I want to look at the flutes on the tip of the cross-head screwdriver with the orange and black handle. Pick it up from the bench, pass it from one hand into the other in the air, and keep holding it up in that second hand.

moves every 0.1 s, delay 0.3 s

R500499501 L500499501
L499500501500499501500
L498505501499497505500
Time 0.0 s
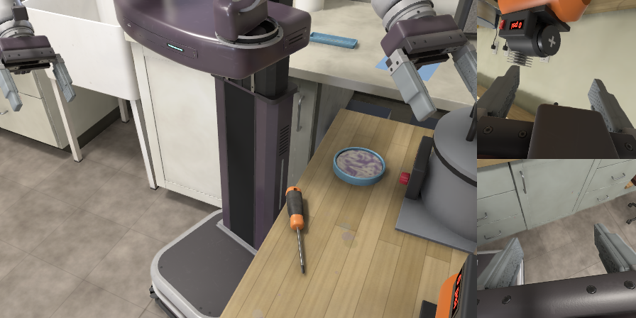C539 R402612430542564436433475431094e395510483 L567579370530548418593506537094e521492437

L494512502498494513500
L491521503497490521500
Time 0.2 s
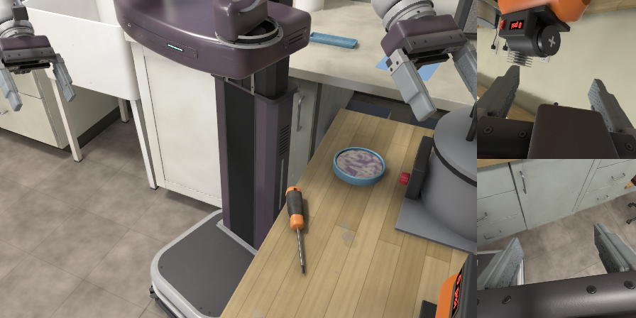C539 R402612430542565436433475431094e395510483 L567579370530548418593506537094e521492437

L487529505496485529500
L483536507496480535500
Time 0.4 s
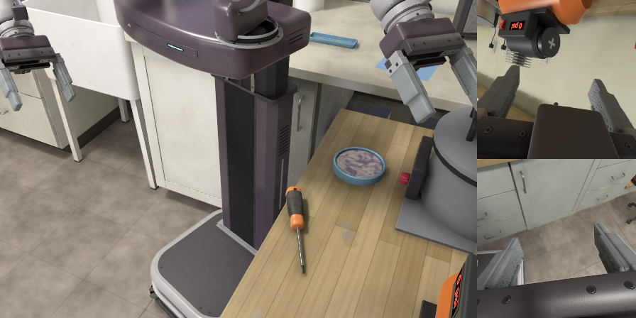C539 R402612430542565436433475431094e395510483 L566581370529549418591511539094e521492437

L479542510496476540500
L474546514497472545500
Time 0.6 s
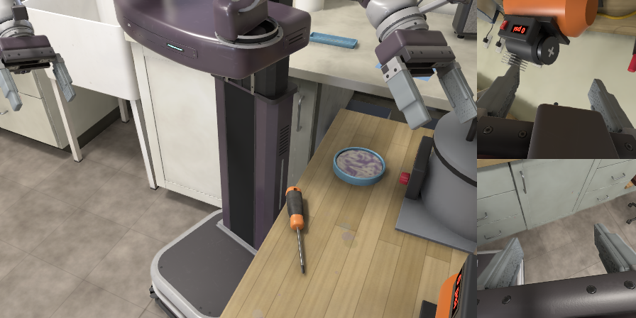C539 R402612430542565436433475431094e395510483 L564586371527552419584528547094e524493435

L470547518499468548500
L467548522501464549500
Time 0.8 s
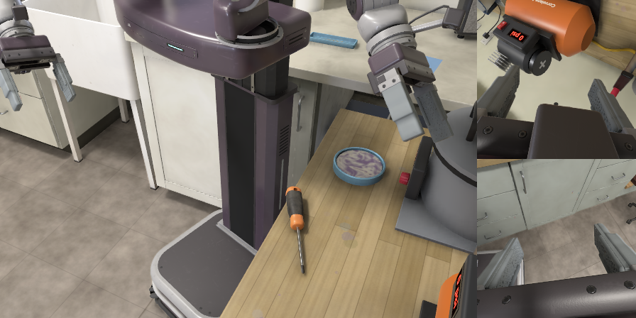C539 R402612430542565436433475431094e395510483 L560595372525557422564551557094e527496432

L466546525503461547500
L465543529505459545500
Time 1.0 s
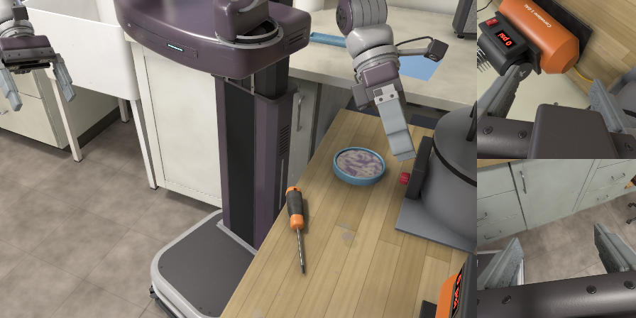C539 R402612430542565436433475430094e395510483 L554605375520563425529569566094e532500428

L464540531506459542500
L465535532507460537500
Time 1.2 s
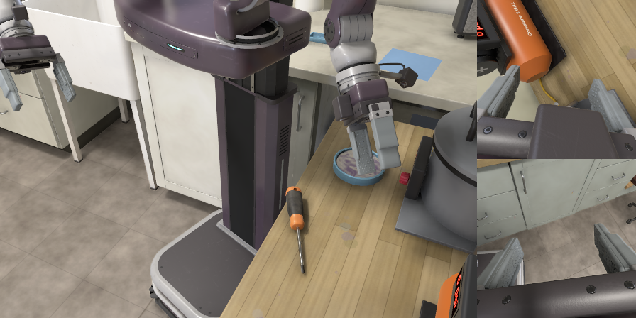C539 R402612430542565436433475431094e395510483 L547616380515571431484571569094e537505423

L468529532509463532500
L471523530509467527500
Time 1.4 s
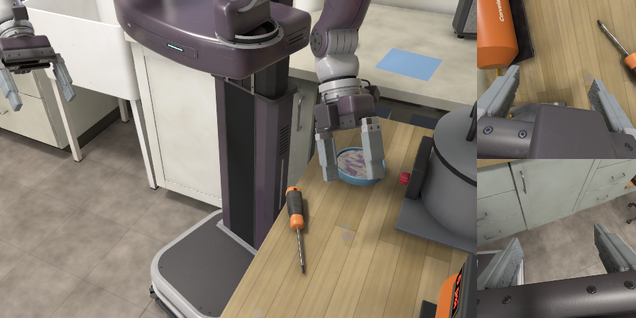C539 R402612430542565436433475430094e395510483 L540625386511578438443556560094e540511418

L475517527509472521500
L481512522507477516500
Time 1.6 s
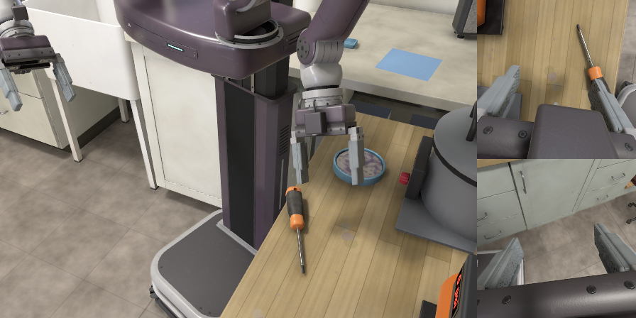C539 R402612430542565436433475431094e395510483 L532633393507583445415534541094e543517414

L487508516505484511500
L492505510504491506500
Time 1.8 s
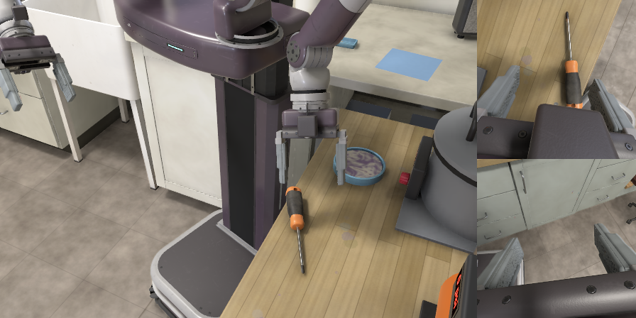C539 R402612430542565436433475430094e395510483 L526638399503587451403515521094e544522411

hold
hold
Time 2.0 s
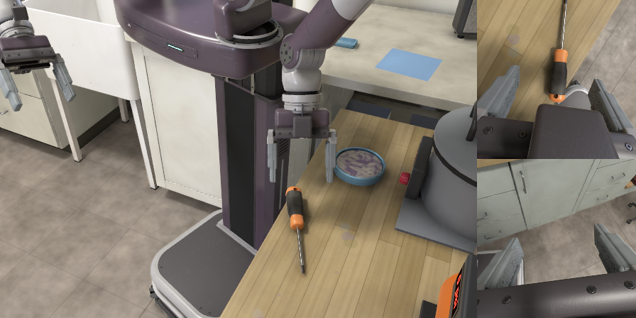C539 R402612430542565436433475430094e395510483 L523640403500590456400503506094e545526410

L500499501
hold
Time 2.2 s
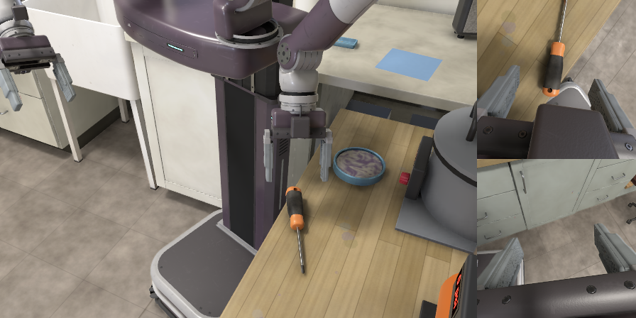C539 R402612430542565436433475431094e395510483 L522641405500591458400500501094e545527409

L500500502
L500505505
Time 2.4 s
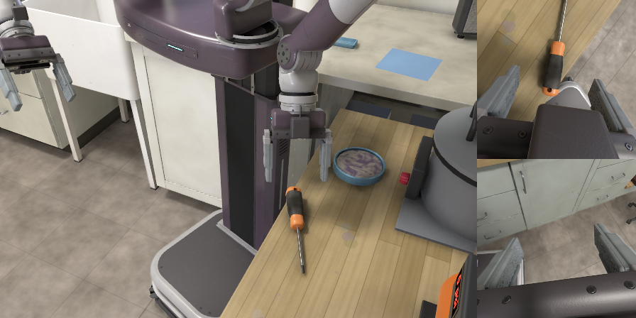C539 R402612430542565436433475430094e395510483 L522641405500591458400500501094e545527408

L500512509499500500500
L501520509
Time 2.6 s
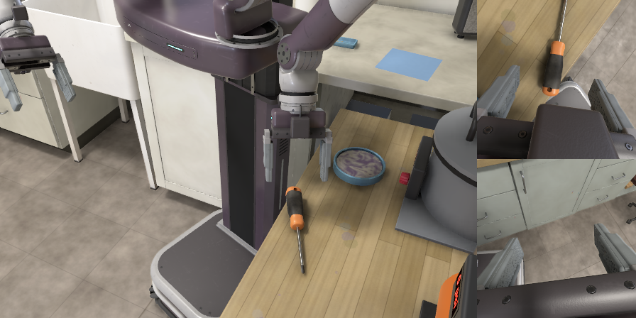C539 R402612430542565436433475430094e395510483 L522641405500591458400500501094e545527409

R500500501 L501526507
L501526503500501500500
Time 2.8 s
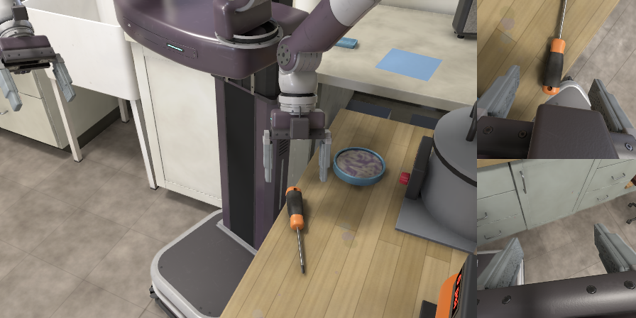C539 R402612430542565436433475430094e395510483 L522643406500591458400500501094e546529409

L500522501
L499514500
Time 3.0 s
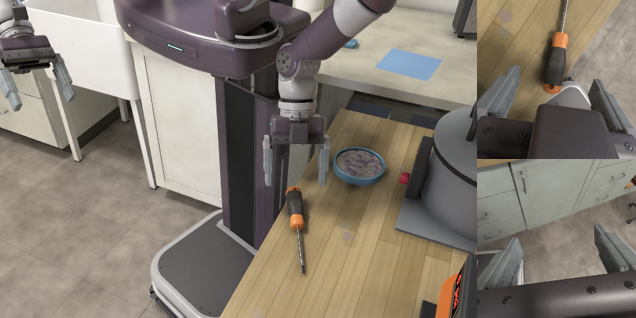C539 R402612430542565436433475430094e395510483 L522648408500590457400500501094e550535411

L499508500500500500460
L500504501500500500460
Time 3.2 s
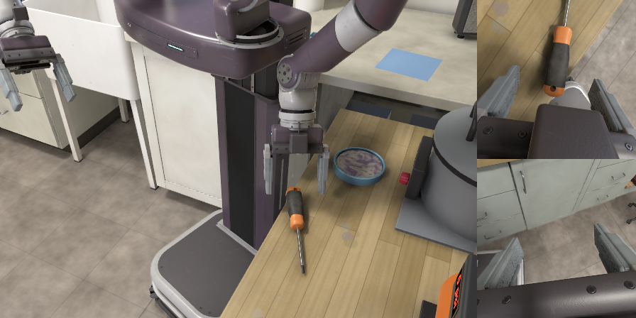C539 R403612430542565436433475430094e395510483 L522654408499590457400500502094e552542412

L500501501500500500460
L500500501
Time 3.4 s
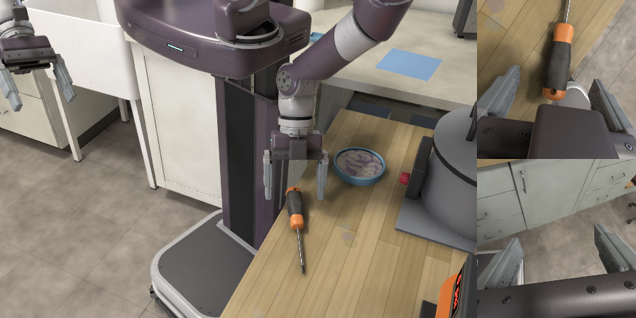C539 R402612430542565436433475430094e395510483 L522657408499590457400500502094e552546411

L500499501500500500460
L500499501500500500462
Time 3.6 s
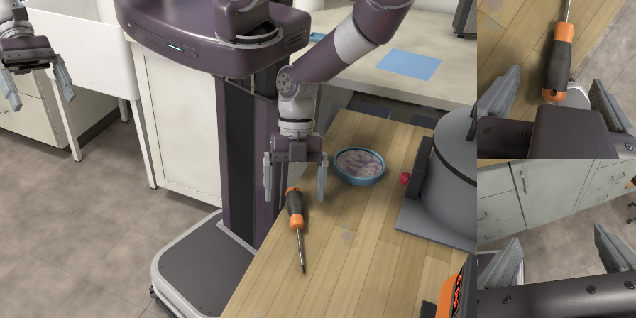C539 R402612430542565436433475430094e395510483 L522657408499590457400500502094e553547411

hold
hold
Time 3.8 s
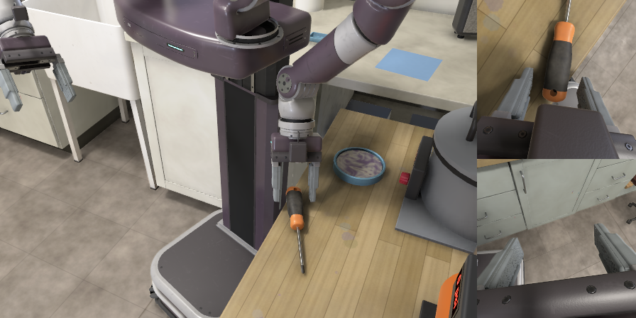C539 R402612430542565436433475430094e395510483 L522658408499590457400500502054e553547411

hold
L498491498499502499490
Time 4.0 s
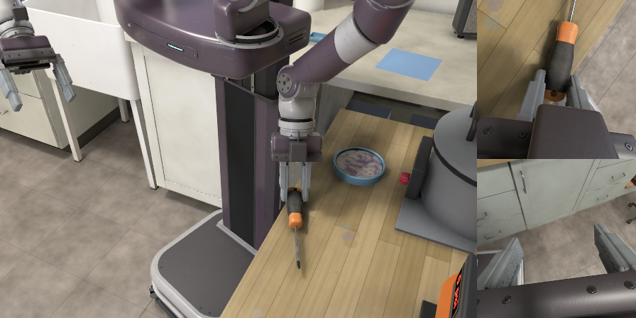C539 R402612430542565436433475430094e395510483 L522657408499590457400500502030e553547411

L495482494499506498500
L489477487498510498500
L484477481496514499500
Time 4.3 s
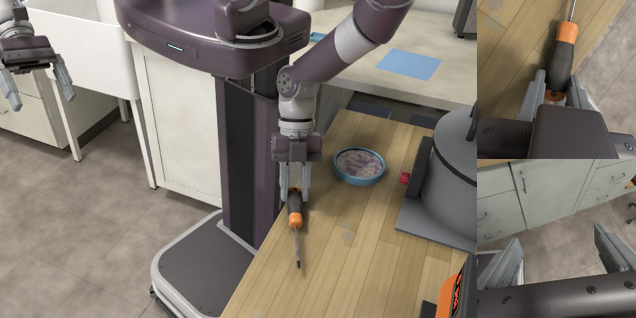C539 R402612430542565436433475430094e395510483 L522657408499590457400500502030e553547411

L480478477496517499500
L477480477496518500500
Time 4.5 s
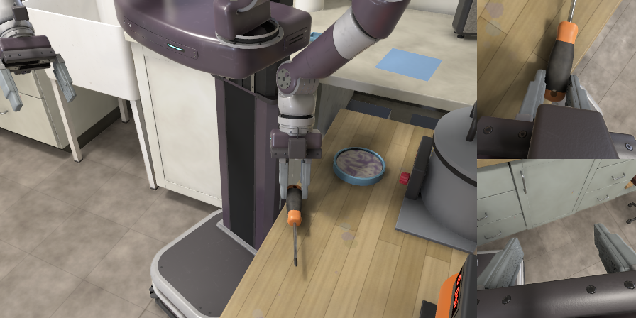C539 R403612430542565436433475431094e395510483 L522655407499590457400501504030e550543409

Re501500500 L475482477496519500500e471480480
L473483478495519500500
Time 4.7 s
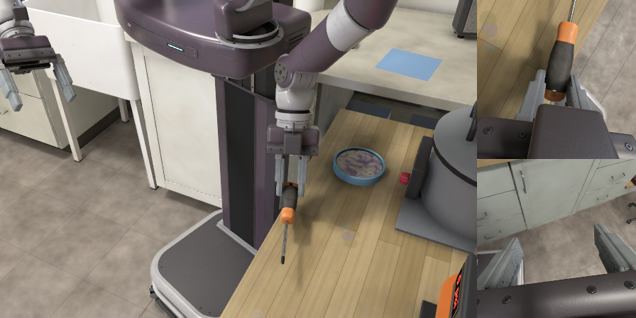C539 R402612430542565436433475431094e395510483 L518649403496589455401503516030e545537405

L471483478495519501500
L470483480495519501500
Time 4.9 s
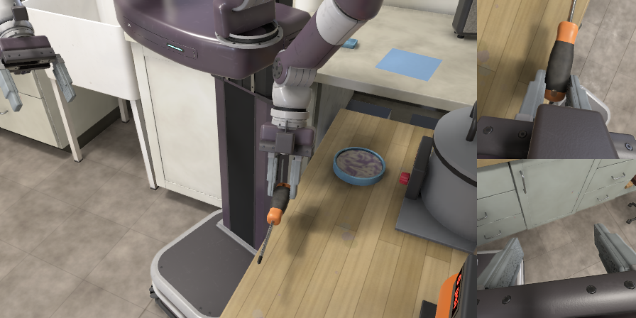C539 R402612430542565436433475431094e395510483 L513645397490588454404504529030e538532400

L469483481495519500500
R500498500 L467483483496519500500
